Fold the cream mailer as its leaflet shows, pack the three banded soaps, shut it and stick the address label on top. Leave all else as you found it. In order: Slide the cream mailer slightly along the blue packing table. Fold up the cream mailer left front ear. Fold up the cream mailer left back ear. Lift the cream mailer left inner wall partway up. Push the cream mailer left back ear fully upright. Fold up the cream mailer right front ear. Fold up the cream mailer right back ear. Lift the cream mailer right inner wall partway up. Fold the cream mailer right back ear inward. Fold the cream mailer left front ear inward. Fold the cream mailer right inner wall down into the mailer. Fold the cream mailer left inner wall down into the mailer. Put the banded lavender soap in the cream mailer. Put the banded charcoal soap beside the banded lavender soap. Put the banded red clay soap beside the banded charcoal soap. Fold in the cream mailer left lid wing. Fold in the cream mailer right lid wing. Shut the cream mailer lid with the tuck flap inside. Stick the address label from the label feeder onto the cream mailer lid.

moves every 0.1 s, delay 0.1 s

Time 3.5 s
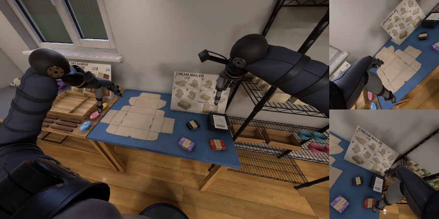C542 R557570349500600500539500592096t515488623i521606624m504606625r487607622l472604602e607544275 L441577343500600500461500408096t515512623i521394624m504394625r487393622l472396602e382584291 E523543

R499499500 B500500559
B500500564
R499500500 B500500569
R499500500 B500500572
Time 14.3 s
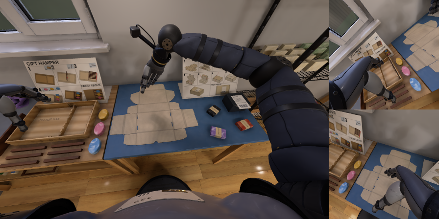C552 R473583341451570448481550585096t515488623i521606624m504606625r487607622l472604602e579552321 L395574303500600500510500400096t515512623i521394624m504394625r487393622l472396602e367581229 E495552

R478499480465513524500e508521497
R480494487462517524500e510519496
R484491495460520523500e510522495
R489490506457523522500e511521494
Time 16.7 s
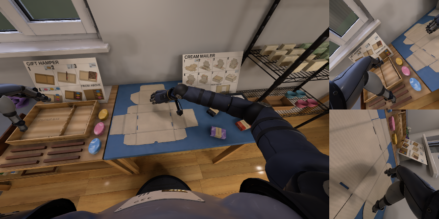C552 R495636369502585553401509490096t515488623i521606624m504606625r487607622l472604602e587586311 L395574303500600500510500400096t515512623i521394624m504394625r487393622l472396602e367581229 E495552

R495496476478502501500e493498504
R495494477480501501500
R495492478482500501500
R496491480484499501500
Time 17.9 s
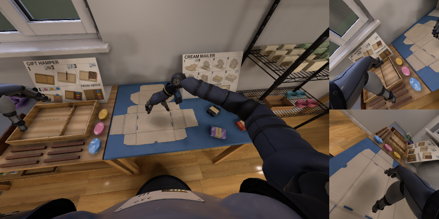C552 R491630347500600500401500488096t515488623i521606624m504606625r487607622l472604602e583585313 L395574303500600500510500400096t515512623i521394624m504394625r487393622l472396602e367581229 E495552

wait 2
Lm500501500
Li498500500m500515500r500508501l500501501
Li496500500m500547485r500538496l502520507
Li495500500m501555465r502563471l505552498
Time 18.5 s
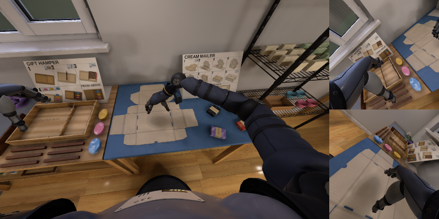C552 R491630347500600500401500488096t515488623i521606624m504606625r487607622l472604602e583585313 L395574303500600500510500400093t515512623i519394624m504413624r487406623l472400605e367581229 E495552

Lm502543453r502554450l507563471
Li498500500m502518464r502528451l505542452
Lr501505472
Lm501501494l500500482
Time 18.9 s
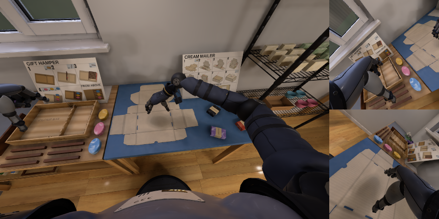C552 R491630347500600500401500488096t515488623i521606624m504606625r487607622l472604602e583585313 L395574303500600500510500400071t515512623i516395624m506456576r490460569l478462565e367581229 E495552

Lr500499497
R500501500 L503507504501504500500t500492501i500508501r500500499l501500498
R500504500 L508521510502512499500t500488501i500511501r500500499
R500507500 L515535516502521499500t500488501i500512501
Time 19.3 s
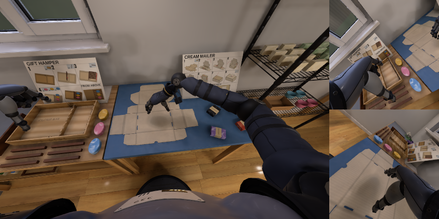C552 R491631347500600500401500488096t515488623i521606624m504606625r487607622l472604602e582585313 L396578305501600501502501400061t515505624i516402625m507456574r490460566l479461560e368584229 E495552

R500508500 L521545519503527499500t500489498i499513492
R500508500 L527550517504529499500t500489491i500514486
R500509499 L532551513504528498500t501486483i501512483
R501509499 L535550508504526498500i500503493
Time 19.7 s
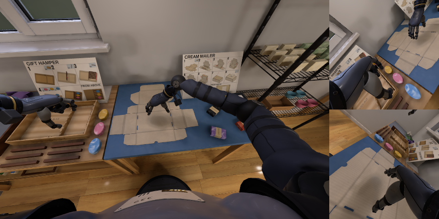C552 R491634347500600500401500488096t515488623i521606624m504606625r487607622l472604602e582587313 L407598312503600505462505408036t516489616i516420612m507456574r490460566l479461560e375597227 E495552

R501509500 L538550504504524498500t499496492i500502496
R500509501 L539550502504525499500t499499500
R500509500 L540549501504529499500t499496500i501507497m500500498r500500498l500499498
R500508499 L540548501504531498500t500498499i500501500m499500500r500500499l500500499
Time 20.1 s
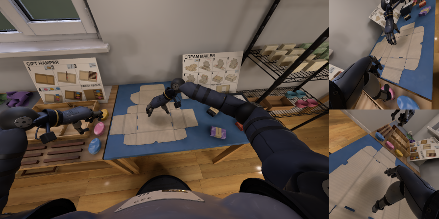C552 R491638347500600500401500488096t515488623i521606624m504606625r487607622l472604602e582588312 L424619313507599507430510429029t515484609i516423608m507456574r490460566l479461560e382606226 E495552

R500507499 L539548501504530498500t501494497i501504498m500500498r500500498l500500498e518520510
R500506500 L538546501504528498500t501502499i500497500m500500501r500500501l500500501
R500505500 L536542501504525498500
R500505500 L530535501503521498500t500503500
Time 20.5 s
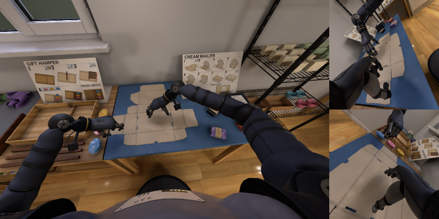C552 R491641347500600500401500488096t515488623i521606624m504606625r487607622l472604602e582590311 L440639314513599508408515464028t516483607i516423607m506456574r490460565l478461559e389614231 E495552

R500505500 L524528501503517499500
R500504500 L516518500502511499500
L507508500501505500500
hold
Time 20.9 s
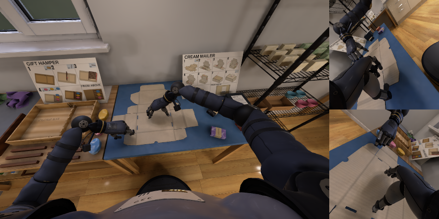C552 R491643347500600500401500488096t515488623i521606624m504606625r487607622l472604602e581590311 L447647314516598509403517481029t516484607i516422608m506456574r490460566l478461560e393617235 E495552

hold
R500511500 L500506499
R501521500 L500511498
R501520499 L500509498
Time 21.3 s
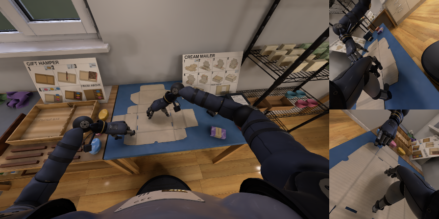C552 R492647347500600500401500488096t515488623i521606624m504606625r487607622l472604602e581593310 L447650314516598508403517481029t516484607i516422608m506456574r490460566l478461560e394618235 E495552

R500512500501500501500 L500503500
R500509500
R501508500
L500500500
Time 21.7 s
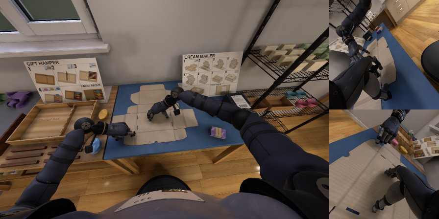C552 R491650347498600501401498488096t515488623i521606624m504606625r487607622l472604602e580595309 L447651314516598509403517481029t516484607i516422608m506456574r490460566l478461560e394618235 E495552

R501507500
hold
hold
Rm499501501
hold
hold
Rm499501501 L500500502
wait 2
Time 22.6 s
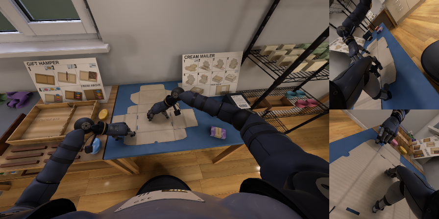C552 R491651348498600501401498488096t515487623i521606624m504606625r487607622l472604602e580595309 L447650315516598509403517481029t516484607i516422608m506456574r490460566l478461560e394618235 E495552

Rm499501501
hold
R503507500t500501500 L502501501
R508507501 L506501501
R512507502m499501501 L510500502
R514506502 L512500502
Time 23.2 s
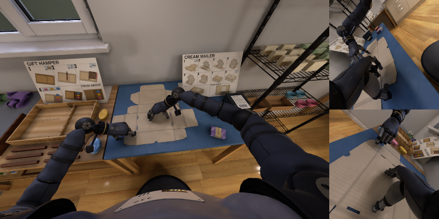C552 R493651348498600501401498487096t515490623i521606624m504610625r487607622l472604602e582595309 L449651315516598509403517481029t516484607i516422608m506456574r490460566l478461560e395619236 E495552

R514506502t500498500m499496502 L511500502
Rm499493502
Rt501498499m499491502 L501500501
Rt501498499m500489502
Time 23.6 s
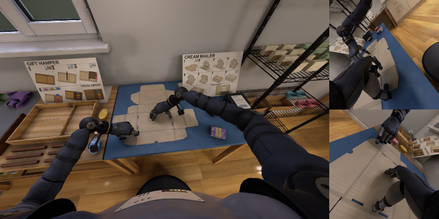C552 R496651348498600501401498488096t515489623i521606624m503613625r487607622l472604602e584594308 L452650315516598509403517481029t516484607i516422608m506456574r490460566l478461560e396619237 E495552

Rm500489502
R503510500m500488502 L496503500
R504518500m500487502 L489509499
R504521500t501501500m500486502e497503499 L487512499
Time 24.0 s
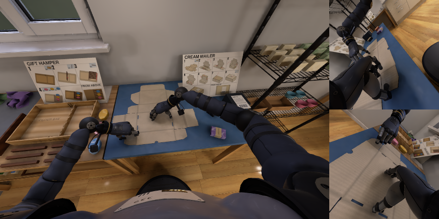C552 R495651348497600501401497487096t515486622i521606624m503611625r487607622l472604602e583595308 L451651315516598509403517481029t516484607i516422608m506456574r490460566l478461560e395619236 E495552

R505522500t501503501m500486502 L493510501
Rt501505501 L500506503499500500500
Rt501508502m500486503 L505504503
Rt501509503m500486503 L508504503
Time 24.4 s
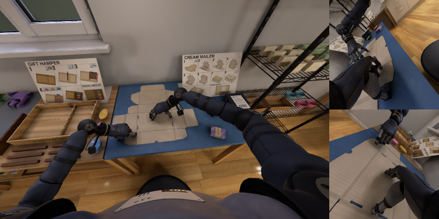C551 R495651349497600502401497487096t515484621i521606624m504610624r487607622l472604602e583595310 L449654315515598509403517481029t516483607i516422608m506456574r490460566l478461560e395619236 E495552

Rt501510503m500485504 L511504504t500501500
Rt500510503m500484504 L512504504
Rt500510502m500484504 L511504503
R507521499t500509502m500483504 Lt499497499
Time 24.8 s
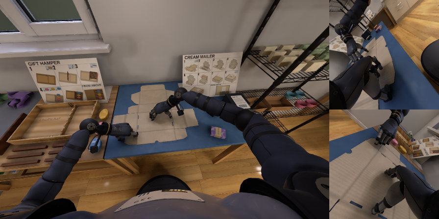C551 R495651350496600502401497488096t515484621i521606624m504608624r487607622l472604602e584595310 L451654316514599509403516481032t517487608i516422608m506456574r490460566l478461560e396620237 E495552

Lt499496499
Lt499495499
Rt501507502m500482504 Lt498494498
hold
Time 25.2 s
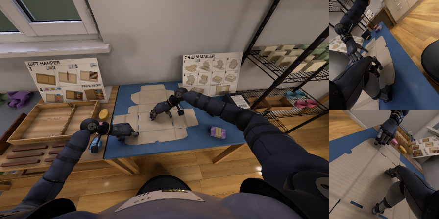C551 R496651350497600502401497488096t514485621i521606624m504609624r487607622l472604602e584595309 L451654316514599509403516481032t517487608i516422608m506456574r490460566l478461560e396620237 E495552

Rm500481504 L507502503t498493498
L506498503
Rt502508502 L506494503t498494498
R505522499 L506491503t497494497
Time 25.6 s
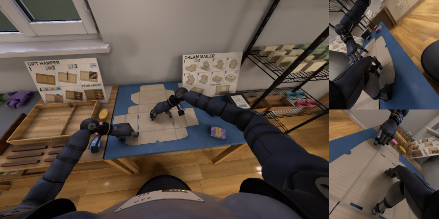C552 R495651349496600502401496487096t514484621i521606624m504607625r487607622l472604602e584595309 L451653315515599508403516481031t517486608i516422608m506456574r490460566l478461560e396619237 E495552

L507488503
Rt502507502 L509486504t497493497e503502505
L513485505
L517485505t498494497
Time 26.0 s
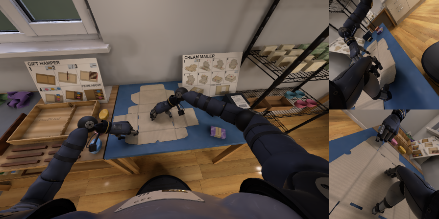C551 R495651350496600502401496487096t514485622i521606624m504606625r487607622l472604602e584595309 L452648315515599508403516480030t516484607i516422608m506456574r490460566l478461560e396619238 E495552

Rt503507502 L518486505t500499499
L517486505t502504501
L520489505
Rm499484503 L523492505t501503501
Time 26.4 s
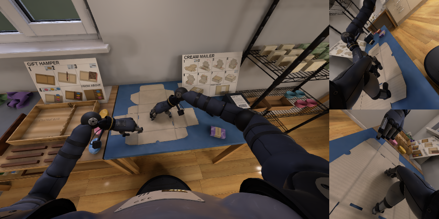C552 R495651350496600502401496487096t514485622i521606624m504606625r487607622l472604602e584595309 L461641317516598508403517481027t516482606i516422608m506456574r490460566l478461560e398620244 E495552

L525496506
L526501506
Rt503507502 L525506505t500501500
L523511505
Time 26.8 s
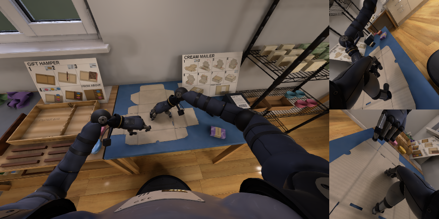C552 R495651350496600502401496487096t514485622i521606624m504606625r487607622l472604602e583595309 L472640318516598508403517481029t516483607i516422608m506456574r490460566l478461560e404623249 E495552

Rt504507502 L519514505
L515516505
Rm499485502 L511516504
L509517503
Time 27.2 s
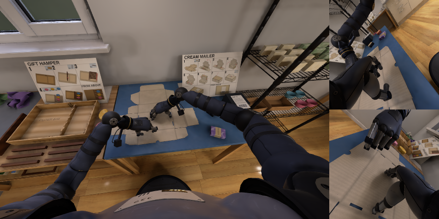C552 R495651350496600502401496487096t514485622i521606624m504606625r487607622l472604602e583595309 L479646319516598508403517481029t516484607i516422608m506456574r490460566l478461560e409625249 E495552

L506515503e509506495
L504513503e507505496
Rm499485503 L503509503
hold
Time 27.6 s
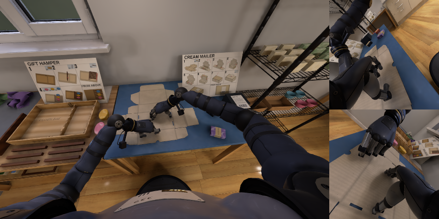C552 R495651350496600502401496487096t514485622i521606624m504606625r487607622l472604602e583595309 L481651319516598508403517481029t516484607i516422608m506456574r490460566l478461560e411627248 E495552

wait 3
Rm499486503
L499503504
hold
Rt504507502m499486504 L500502503
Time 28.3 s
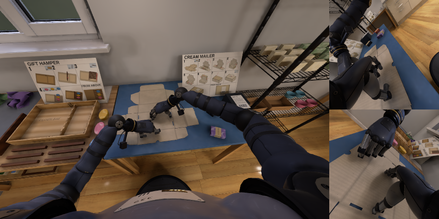C552 R495651350496600502401496487096t514485622i521606624m504606625r487607622l472604602e583595309 L481651319516598508403517481029t516484607i516422608m506456574r490460566l478461560e411627248 E495552

hold
hold
Rt505507501
hold
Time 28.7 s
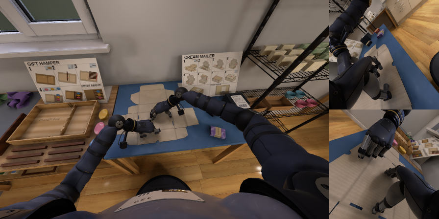C552 R495651350495600502401496487096t514485622i521606624m504606626r487607622l472604602e583595309 L481651319516598508403517481029t516484607i516422608m506456574r490460566l478461560e411627248 E495552

hold
Rt506506502
Rt505507502m498485502
hold
hold
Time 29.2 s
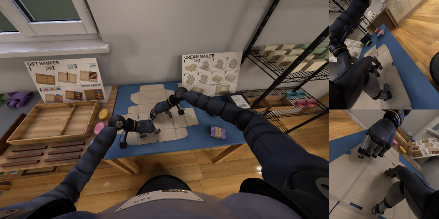C552 R495651350495600502401496487096t515484621i521606624m504606626r487607622l472604602e583595309 L481651319516598508403517481029t516484607i516422608m506456574r490460566l478461560e411627248 E495552

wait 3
Rt505507502
Rm499486503
hold
R505522498
Rm499487503
Rt505507501
hold
hold
Rt505507502
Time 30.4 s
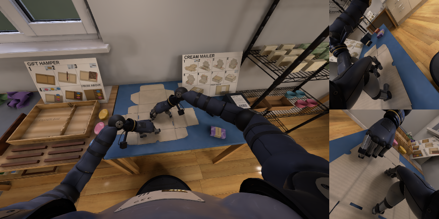C552 R495651350496600502401496487096t515485621i521606624m504607625r487607622l472604602e583594309 L481651319516598508403517481029t516484607i516422608m506456574r490460566l478461560e411627248 E495552

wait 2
Rt504508502
L492498501
L478493500500499499500
L463490498500498499500
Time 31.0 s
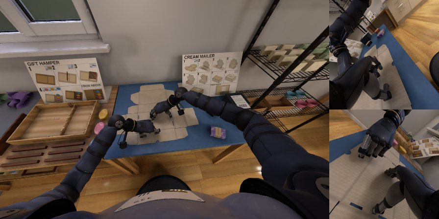C552 R495651349496600502401496487096t515485621i521606624m504607625r487607622l472604602e583594309 L478650319516598509403517481029t516484607i516422608m506456574r490460566l478461560e408626247 E495552

L453491496
L450496496499499500500
L452505496e477487480
L462513497e486492482
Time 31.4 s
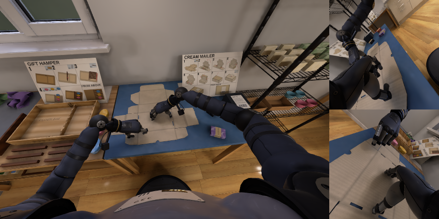C552 R495651350496600502401496487096t515485621i521606624m504607625r487607622l472604602e583594309 L459647316516598509404518479029t516484607i516422608m506456574r490460566l478461560e397620239 E495552

L476520499
L488520501
L495514502
L501507503
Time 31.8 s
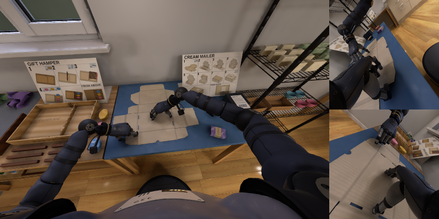C552 R495651350496600502401496487096t514485621i521606624m504607625r487607622l472604602e583594309 L450654315516598509404518479029t516484607i516422608m506456574r490460566l478461560e395619235 E495552

Rm499485502 L505505503
L509505504
L512505504
R505522498 L514505504
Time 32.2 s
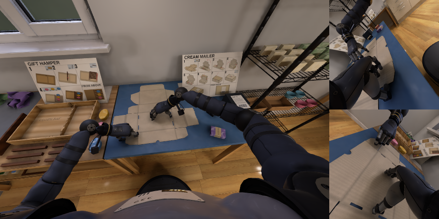C551 R495651350496600503401497487096t514485621i521606624m504606625r487607622l472604602e584595309 L452654316515598509404517478031t516486607i516422608m506456574r490460566l478461560e396620237 E495552

Rm499486503
R506522499 Lt500496499
Rm500488504 Lt499495499
Lt499494499
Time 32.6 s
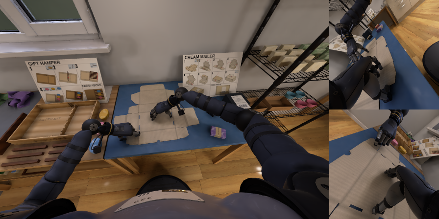C551 R496651350496600503401497487096t514485621i521606624m503605625r487607622l472604602e584595309 L453654316514599509404516478033t517487608i516422608m506456574r490460566l478461560e397620237 E495552

Rm500489504 Lt499494498
Lt499493498
Lt499492498
hold
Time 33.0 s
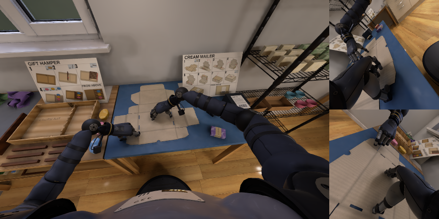C551 R496651350496600503401496487096t514486621i521606624m504605626r487607622l472604602e584595309 L453654316514599509404516478032t517486607i516422608m506456574r490460566l478461560e397620237 E495552

Rm499490503 Lt498492498
hold
R504523498 Lt498492497
Rm500491503 Lt498491497
hold
Rm500493502
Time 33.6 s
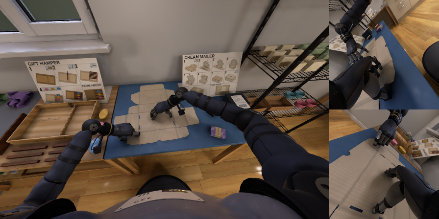C551 R496651350496600503401496487096t514486622i521606624m504603626r487607622l472604602e584595309 L453654316515599509404516478029t517484607i516422608m506456574r490460566l478461560e397620237 E495552

Rm500494502 Lt497493498
Rm500495502 Lt497494498
hold
Rm500496503
Lt497494498
Rm500497503
Rm500498502
hold
Rm500499502 Lt496495499
Rm500500502
hold
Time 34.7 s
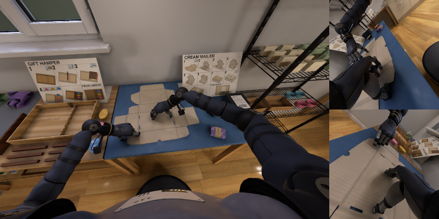C551 R496651350496600503401496487096t514486622i521606624m504604626r487607622l472604602e584595309 L453654316515598509404516478029t516484607i516422608m506456574r490460566l478461560e397620237 E495552

Rm500500502
Rm500501502
hold
Rm500502502
hold
Rm500503501
hold
Rm500503501
R502523497m500504501
Lt496494498
hold
Rm500505501
hold
hold
Rm500506501
hold
hold
Rm499507501
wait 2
Rm499508500
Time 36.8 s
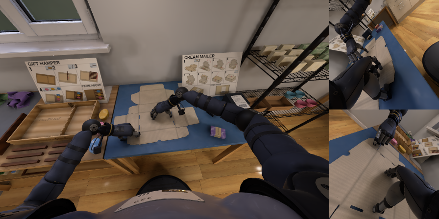C551 R496651350496600503401497488096t514488622i521606624m504605626r487607622l472604602e584594310 L453654316515599509404516478029t516484607i516422608m506456574r490460566l478461560e397620237 E495552

hold
hold
Rm499508500
Lt497494498
Rm499509500
hold
hold
hold
Rm499510499
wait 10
Rm500508500
hold
hold
hold
hold
Rm499507500
hold
Lt497495499
hold
hold
Rm500507501
hold
hold
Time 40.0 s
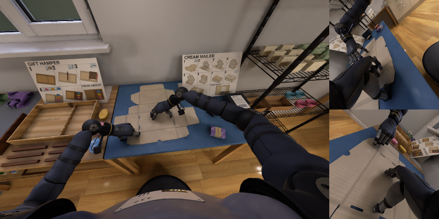C551 R496651350497600503401497488096t514488622i521606624m504607625r487607622l472604602e584594310 L453654316515599509404516478030t516484607i516422608m506456574r490460566l478461560e397620237 E495552

Lt497494498
hold
Rm499507500
hold
Lt497494498
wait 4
Rm499506499
hold
hold
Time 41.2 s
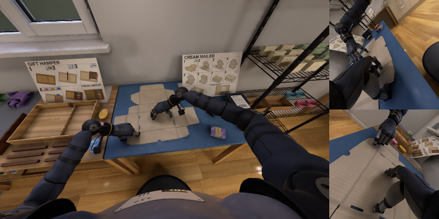C551 R496651350497600503401497488096t514488622i521606624m504607625r487607622l472604602e584594310 L453654316515598509404516478029t516484607i516422608m506456574r490460566l478461560e397620237 E495552

L507502504500500496500
L507497503501499491500
L507493503502499486500
Rm499506501 L507489503503499482500
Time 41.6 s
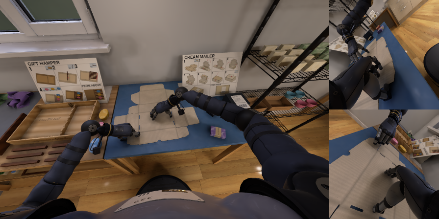C552 R496651350497600503401498488096t514488622i521606624m504607624r487607622l472604602e584594309 L453653315521597511405523477029t515484607i516422608m506456574r490460566l478461560e397620234 E495552

L507488503504500482500
L508488504503500485500
L510489505502500490500
Rm499506501 L512490505500500496500
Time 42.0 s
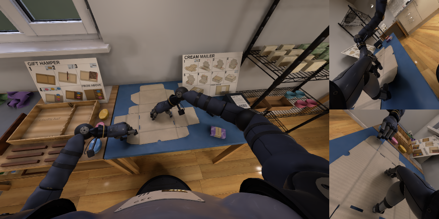C551 R496651350497600503401497488096t514488622i521606624m504607625r487607622l472604602e584594310 L454646316541590516413544479028t515483606i516422608m506456574r490460566l478461560e399621230 E495552

L512494505t499496499
Lt499497499
L507504504t499499500
Lt499500500
